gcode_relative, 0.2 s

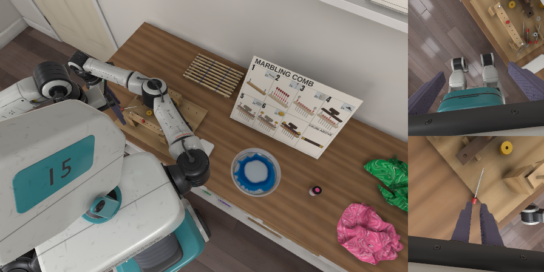R 552 -114 52, -19 -12 -97, -93 33 14, 17. L 301 -53 313, 0 0 -100, 0 -100 0, 128. Base. Camera -125 -171 993, 34 -20 -92, -51 -86 0

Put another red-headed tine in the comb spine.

T1 G91 G1 X1.2 Y-1.3 Z-10.7 A-0.1 B0.0 C-4.9 S16.5
